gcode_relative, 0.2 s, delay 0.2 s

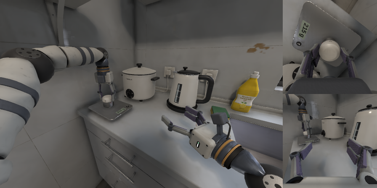R 486 108 97, 53 85 0, 85 -53 0, 101. L 476 499 73, 0 0 -100, -51 86 0, 60. Camera 167 52 306, 77 51 -39, 56 -83 0

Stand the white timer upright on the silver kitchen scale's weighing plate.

T2 G91 G1 X0.0 Y0.0 Z0.0 A0.0 B0.0 C0.0 S73.6
